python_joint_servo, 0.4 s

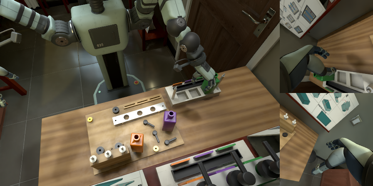R joints 170 36 40 89 77 -27 -37, 475 -330 1138, 1 1 -100, 96 -29 0, 81, tips 13 -10 103, 18 89 104, 3 90 105, -11 90 102. L joints 158 8 2 101 32 -21 15, 544 336 977, 0 1 -100, -76 -65 0, 42, tips 12 -12 104, 20 -66 105, 5 -66 105, -9 -34 55. Torso joints 597. Base. Camera 852 -3 1536, -52 12 -84, 28 96 -3
right.servo_j([2.964, 0.633, 0.693, 1.545, 1.351, -0.470, -0.647])
right.gripper.move(0.081)
right.move_thumb(0.013, -0.010, 0.103)
right.move_index(0.018, 0.089, 0.104)
right.move_middle(0.003, 0.090, 0.105)
right.move_ring(-0.011, 0.090, 0.102)
left.servo_j([2.749, 0.142, 0.028, 1.757, 0.561, -0.366, 0.269])
left.gripper.move(0.042)
left.move_thumb(0.012, -0.012, 0.104)
left.move_index(0.020, -0.066, 0.105)
left.move_middle(0.005, -0.066, 0.105)
left.move_ring(-0.009, -0.034, 0.055)
torso.move(0.597)
base.move(0.000, 0.000, 0.000)

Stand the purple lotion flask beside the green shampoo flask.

left.servo_j([2.768, 0.251, 0.028, 1.753, 0.279, -0.335, -0.160])
left.move_index(0.020, -0.067, 0.106)
left.move_ring(-0.008, -0.034, 0.055)
